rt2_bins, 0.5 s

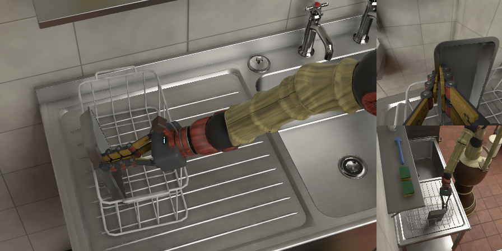R 507 577 201, 27 87 -42, 96 -28 4, 2. Camera -269 656 1350, 57 -19 -80, -31 -95 1

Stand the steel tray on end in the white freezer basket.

0 128 128 127 128 130 128 190
